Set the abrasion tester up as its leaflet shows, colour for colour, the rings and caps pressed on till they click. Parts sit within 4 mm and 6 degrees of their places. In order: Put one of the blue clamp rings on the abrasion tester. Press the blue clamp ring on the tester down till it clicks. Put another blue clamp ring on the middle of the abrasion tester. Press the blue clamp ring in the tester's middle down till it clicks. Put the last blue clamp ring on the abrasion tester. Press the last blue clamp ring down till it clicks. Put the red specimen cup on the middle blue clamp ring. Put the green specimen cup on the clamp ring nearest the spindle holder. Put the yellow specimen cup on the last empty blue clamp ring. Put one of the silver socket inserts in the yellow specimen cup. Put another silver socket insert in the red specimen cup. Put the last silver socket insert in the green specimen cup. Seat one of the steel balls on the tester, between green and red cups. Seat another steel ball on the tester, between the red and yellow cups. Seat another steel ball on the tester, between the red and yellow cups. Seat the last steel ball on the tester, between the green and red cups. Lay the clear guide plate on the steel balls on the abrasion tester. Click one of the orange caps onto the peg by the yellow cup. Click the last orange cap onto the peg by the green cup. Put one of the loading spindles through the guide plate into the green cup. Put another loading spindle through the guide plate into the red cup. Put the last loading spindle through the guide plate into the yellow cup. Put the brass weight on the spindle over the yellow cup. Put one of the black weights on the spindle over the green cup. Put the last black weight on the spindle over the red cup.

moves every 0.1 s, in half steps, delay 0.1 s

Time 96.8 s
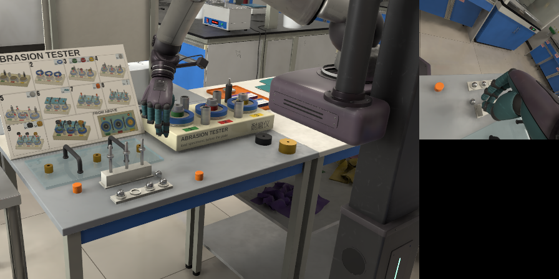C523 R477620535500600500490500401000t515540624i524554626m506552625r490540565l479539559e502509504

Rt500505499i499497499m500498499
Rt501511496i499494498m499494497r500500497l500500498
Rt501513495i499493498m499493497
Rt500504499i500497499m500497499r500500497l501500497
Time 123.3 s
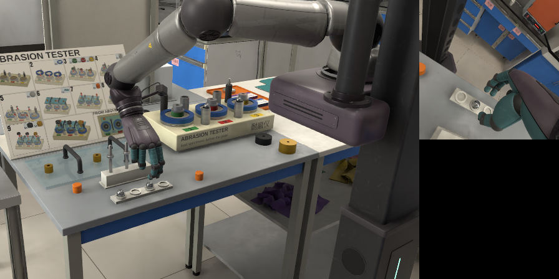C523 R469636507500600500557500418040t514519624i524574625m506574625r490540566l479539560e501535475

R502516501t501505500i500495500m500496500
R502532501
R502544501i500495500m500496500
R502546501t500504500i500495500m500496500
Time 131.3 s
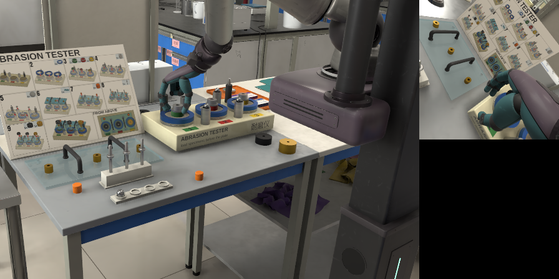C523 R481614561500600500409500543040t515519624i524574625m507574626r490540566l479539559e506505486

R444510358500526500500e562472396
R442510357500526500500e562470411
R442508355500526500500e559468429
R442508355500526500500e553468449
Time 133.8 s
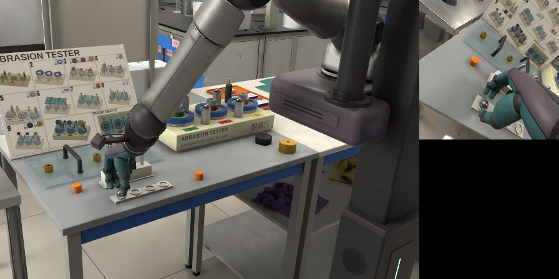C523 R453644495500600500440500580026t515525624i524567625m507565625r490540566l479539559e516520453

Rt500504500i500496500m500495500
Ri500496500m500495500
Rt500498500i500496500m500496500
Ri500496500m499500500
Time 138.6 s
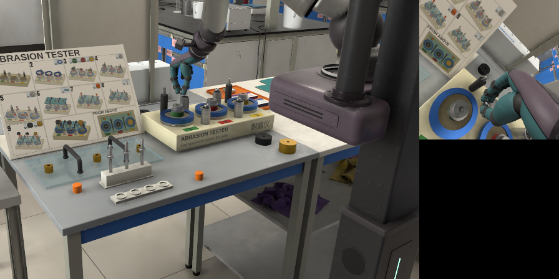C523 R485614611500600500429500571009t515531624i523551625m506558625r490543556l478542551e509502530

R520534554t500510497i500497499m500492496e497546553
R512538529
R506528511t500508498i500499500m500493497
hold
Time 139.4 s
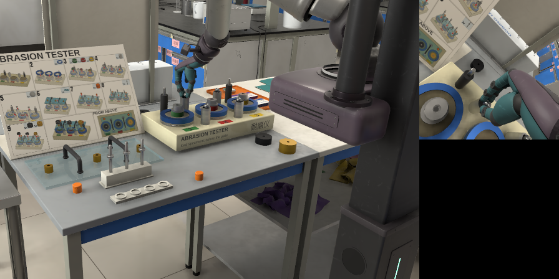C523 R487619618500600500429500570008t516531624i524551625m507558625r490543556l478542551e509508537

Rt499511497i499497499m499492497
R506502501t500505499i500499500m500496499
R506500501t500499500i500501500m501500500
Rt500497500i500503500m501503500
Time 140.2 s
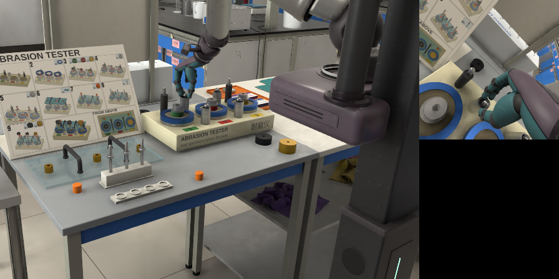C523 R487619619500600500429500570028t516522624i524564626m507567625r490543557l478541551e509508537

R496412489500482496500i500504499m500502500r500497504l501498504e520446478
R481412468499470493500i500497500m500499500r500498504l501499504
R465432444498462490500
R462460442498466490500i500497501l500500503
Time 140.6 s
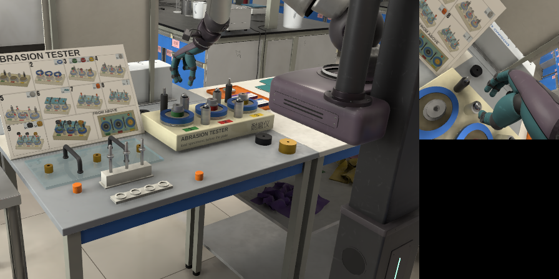C523 R485607616502600500422502563036t515522624i524573625m506572625r490539563l479539557e512501534

R474480458499476493500r500500502
hold
Rr500501501
Rr500501501
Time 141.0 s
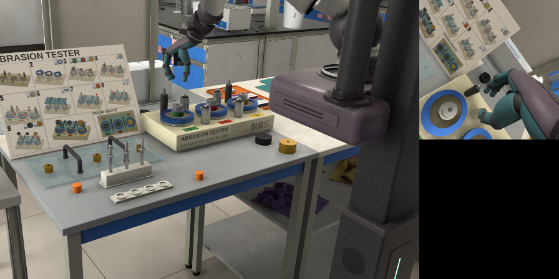C523 R481603610506600500415505552035t515522624i524571626m506572625r490539565l478539559e512497529

hold
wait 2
Rt500488500i497491500m498491501r500497503l502499504
Rt501476501i498484496m498485495r499501509l501502508
Rt501477500i498484495m499484493r499502509l499501508
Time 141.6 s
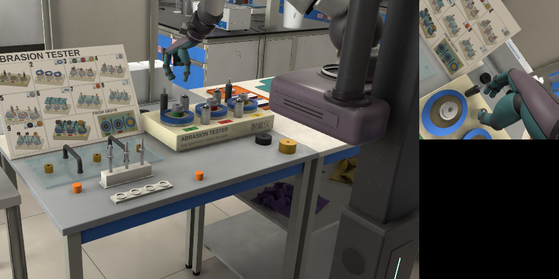C523 R481603610506600500415506552038t515511625i521563625m505564625r490539570l480538563e512497529

Rt501482499i499484494m500485492r500502508l498502508
Rt500486498i499485493m500488495r500499506l498503508
Ri499487493m500489495r500499505l499504508
Rr500499505l499505508
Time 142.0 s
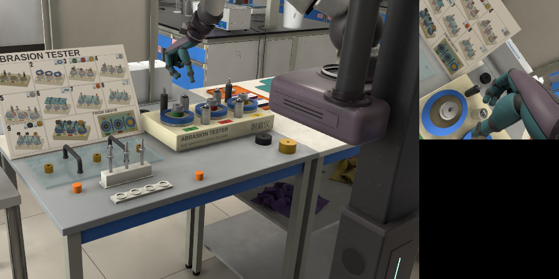C523 R481603610506600500415506552041t516489623i520543616m504546616r489540580l477542574e512497529

Rr500499505l500506508
Rr500499505l500506507
Rr500499505l500507507
Rr501499504l500508507
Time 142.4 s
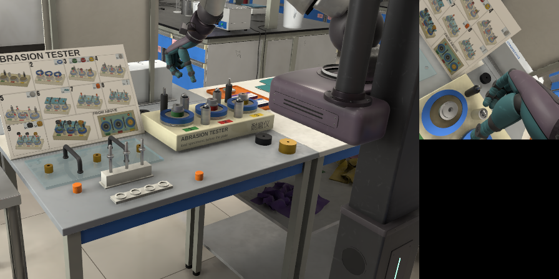C523 R481603610506600500415506552039t516488623i520540614m505543614r489539586l476549584e512497529

Rr500499505l500509506
Rr500500505l500509506
Rr500500505l500510505
R502498496r500500505l499510504
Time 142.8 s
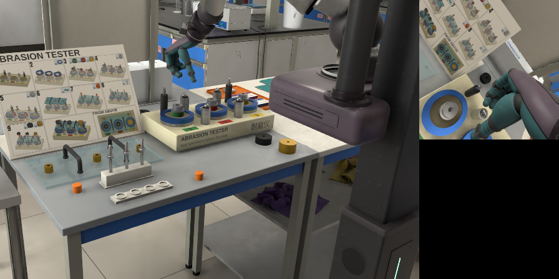C523 R481603610506600500415506552039t516488623i520540614m505543614r490538593l475560592e512497529

R490496483501490498500r500500505l499511504
R476496464501480494500r500501505l499511503
R460508441499466491500r500501505l499512502
R449522426500460489500r500501505l499512501
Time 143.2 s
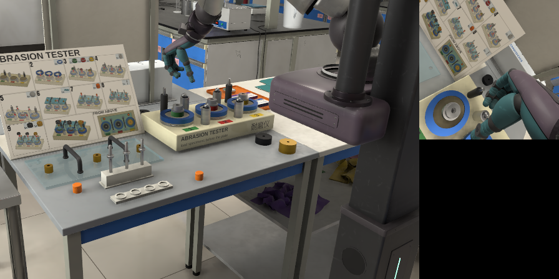C523 R479603607508600500412507547039t516488623i520540614m505543614r490539599l473572596e512497528

R444536417498456488500r500502505l498512500
R441542414499454487500r500502505l498511500
R441544414499452487500r499502505l498509500
R439544413499452487500r500502505l499507500
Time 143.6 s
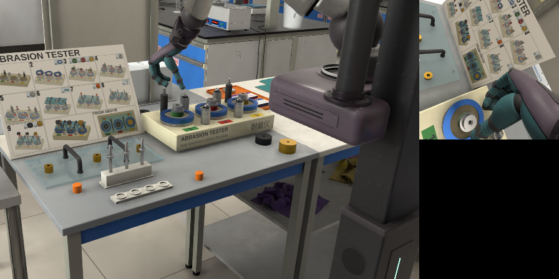C523 R469609593515599503404514522039t516488623i520540614m505543614r489541606l471589597e508500522

R442544412498452488500r500502505l499506500
R442544412498454488500r500503505l499505500
R442546412498454488500r499503505l499504501
R442544412499454487500l500504501
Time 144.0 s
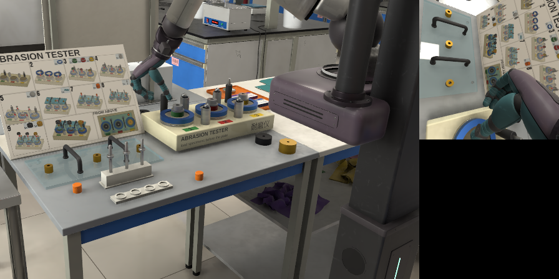C523 R460617580521598507402521497039t516488623i520540614m505543614r489544613l469596597e505505518

R440546411499454487500l500504500
R440544411499452487500l499505500
R440544411498452488500l499505499
R442544412498454488500l499504500
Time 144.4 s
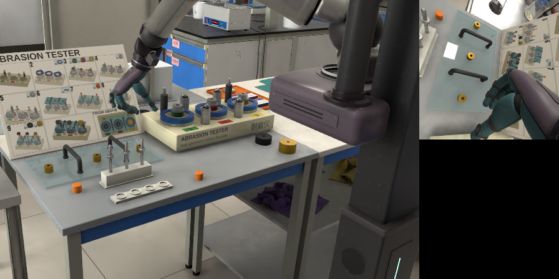C523 R450624567526596512408528473039t516488623i520540614m505543614r488545615l468602597e501513513

R445544415498456488500l499504499
R449544421498458488500l499504499
R459546434499462491500l499504499
R470544452499468493500l499504499
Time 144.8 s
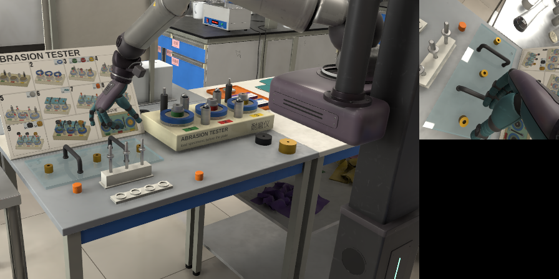C523 R441631555528594518418533453039t515488623i520540614m505543614r488545615l467607596e498522509

R484532471500480496500l499504499
Rl499504498
R501506494l499504498
R502500496500498500500l499504498
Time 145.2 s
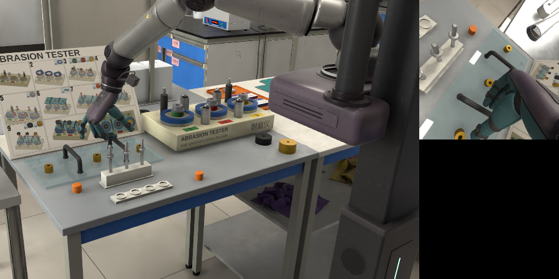C523 R439635551529594520424535446039t515488623i520540614m505543614r488545615l466612594e497527509

Rl499503498
Rl499503498
R502500501l499503498
R502512501l499503498
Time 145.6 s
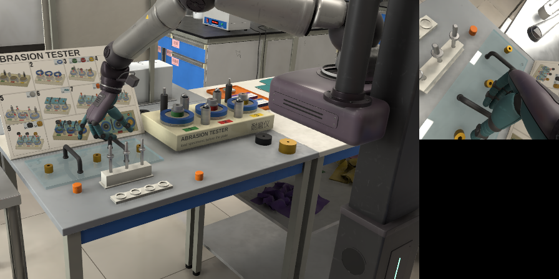C523 R439635551529594521424535445039t515488623i520540614m505543614r488545615l464617591e496527509

R502526501l499503498
R502538501l499503498
R504542502
R507538503
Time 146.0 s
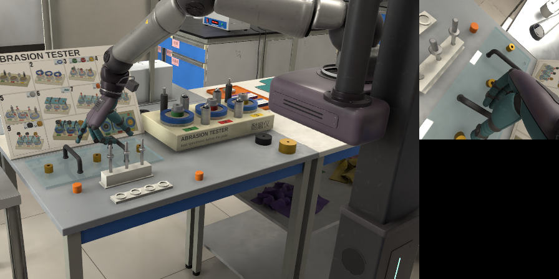C523 R439640551529594520424535445039t515488623i520540614m505543614r488545615l463621588e496531510

R513536506
R518530510l500500499
R522524514
R527516518l500501498
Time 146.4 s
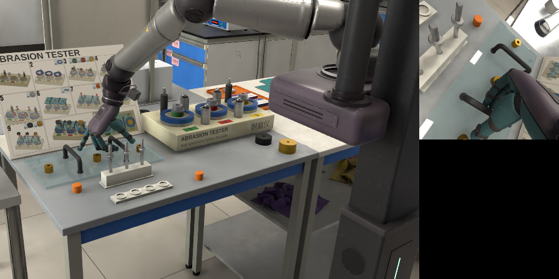C523 R440645552529594520424535445039t515488623i520540614m505543614r488545615l463620589e496533511

R529508519l499503497
R526502516
R522500514
Rl500500499
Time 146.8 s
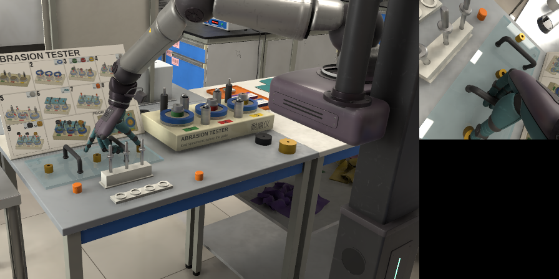C523 R444647555529594520424535445039t515488623i520540614m505543614r488545615l463622587e496533513

hold
hold
Rl499503497
hold
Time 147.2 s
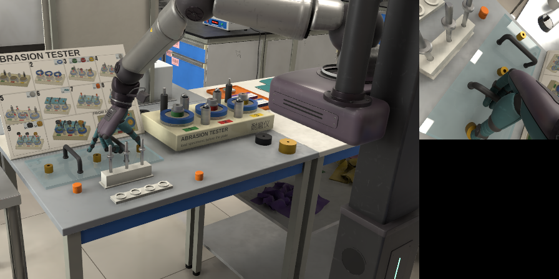C523 R445647556529594520424535445039t515488623i520540614m505543614r488545615l464619590e496533513

hold
Ri500495495m502491491r502490491l500501499
hold
Ri500496495m501493491r501491492
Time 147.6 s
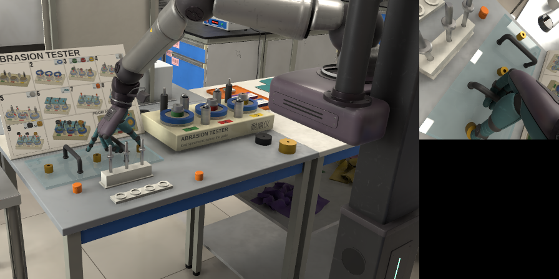C523 R445647556529594520424535445035t515488623i520537611m506538609r490540610l463622587e496533513

Ri500498496m499498494r501496494l500499500
Ri500498496m499499495r500497494
Ri499498496m499499495r500498495l500499501
Ri499499495m500500494r500499495
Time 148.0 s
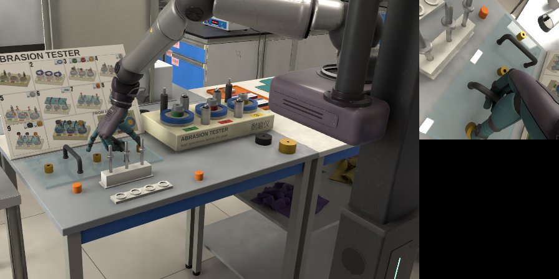C523 R445647556529594520424535445031t515488623i520534605m506533599r490533601l463621587e496533513

Ri498499496m500500495r500499495
Ri499499495m500500495r501499494
Ri500498495m500500495r501498494
R503494499i501497494m500500494r501497493
Ri502497493m500500494r501497492
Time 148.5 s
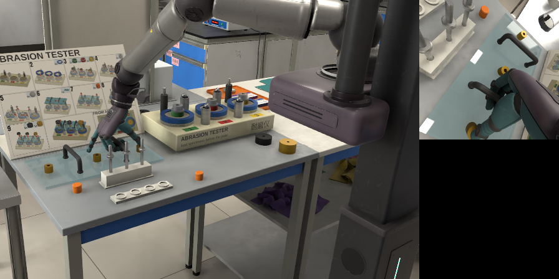C523 R445647556529594520424535445030t516488623i519532599m506534592r491533595l463621588e496533513

Rt499500500i502497493m501500494r500497492
Rt499501500i502498494m501500497r500497493
Rm501500499r499497495
Rt499503500i499499498m500500503r499498499
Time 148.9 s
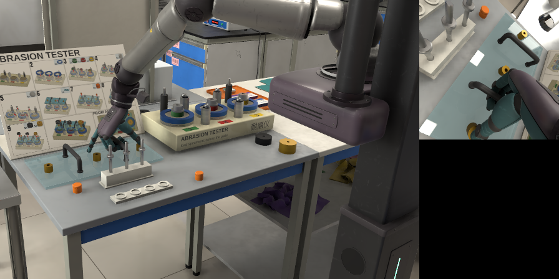C523 R445647556529593520424536445030t515487623i521531593m506533588r491532589l463621588e496533513

R503492499t499506502i497499502m499500506r499498502
Rt500510503i497500504m498501506r500499504
R501490498
R501492498t500499500i501500500m500500497r502501499
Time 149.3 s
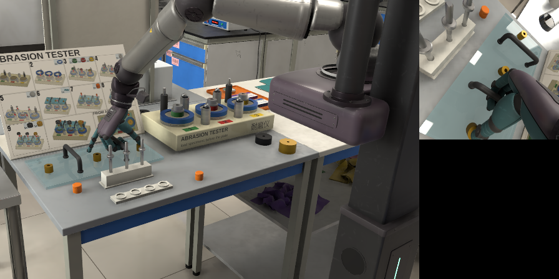C523 R445647556530593521424536445029t515489623i519531596m505533594r490532593l463621588e496533513

Rt500496498i502499496r502501495
Rt500494498i502498495r502500495
Rt499495498i502498494m501499497r501499494
Rt500495498i501498495m502499497r500497495
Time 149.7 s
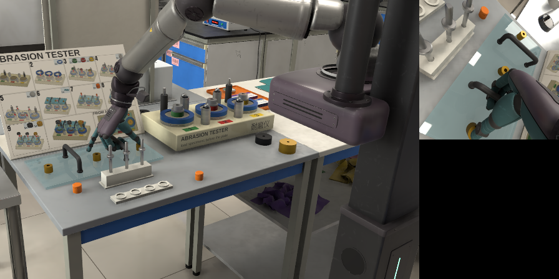C523 R445646556529593521424536445030t515488623i520532595m505534592r492533592l463621588e496533513

R503486499t501496498i499497497r498496496
R503472499
R504448500
R506422502t507498499i499501503m498501502r501501503
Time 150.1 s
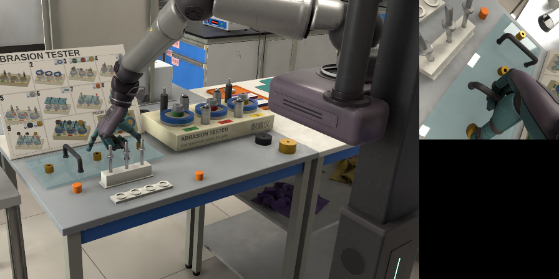C523 R445645556530593521424536445033t515484621i520530593m507533590r490531590l463621588e496531512

R508400506t512498500i499502505m497502504r501502504
R514380513t517499499i499502504m497502504r501503505
R524376519t517500499i499499499r501501502
R536378528t509502500i499494492m500499498r501498498
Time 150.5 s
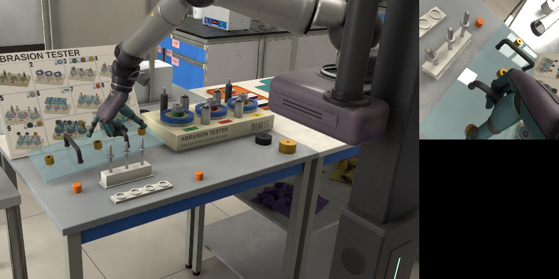C523 R446631557530593521424536445042t527479619i519536601m504535595r491534596l463621588e498520510

R546388539i500491488m502498494r500496493
R556398548
R567408557
R574420565
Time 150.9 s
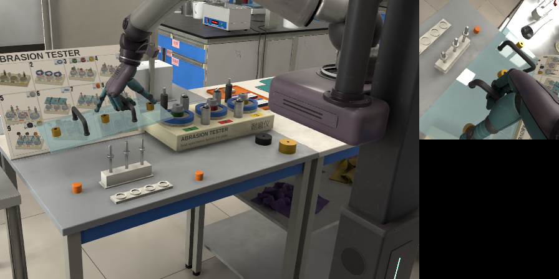C523 R452616562530593521424536446040t532477618i519532596m505533591r491532592l463621588e501511510

R581432570
R586444574
R589454577
R590462578
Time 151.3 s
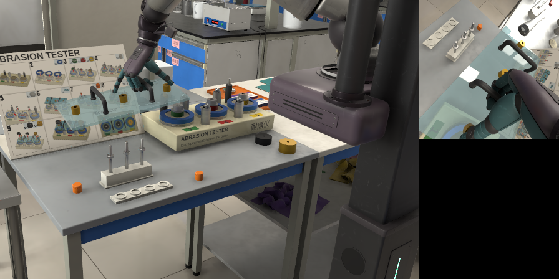C523 R465605574530593521424536446041t532477618i520532595m506533590r491531591l463621588e506501515

R592470579
R594476580
R596480581
R595484582
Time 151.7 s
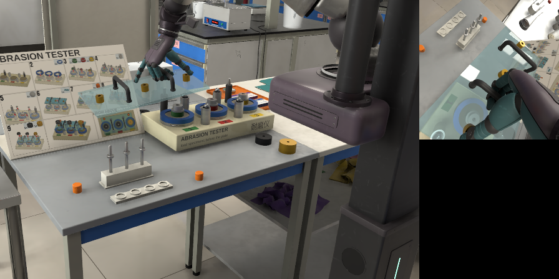C523 R477601584530593521424536445041t532477618i520532595m506533590r491531591l463621588e509499521

R595484582498500504500
R593486582498500506500
R593486582
R596486581
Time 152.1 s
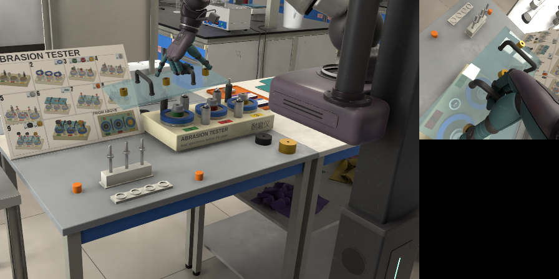C523 R492599597530593521424536445041t532477618i520532595m506533590r491531591l463621588e512498530

R595486582
R595486582
R595486582
R596486581
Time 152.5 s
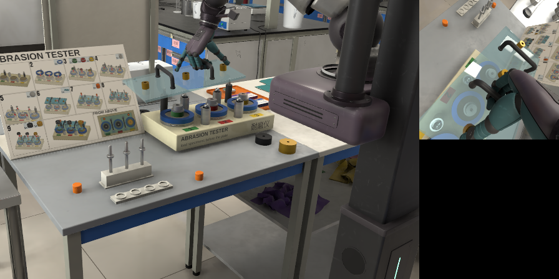C523 R508598612529593521424535445041t532477618i520532595m506533590r491531591l463621588e517499543

R591492576
R584502569
R566516554
R545528537e523526549
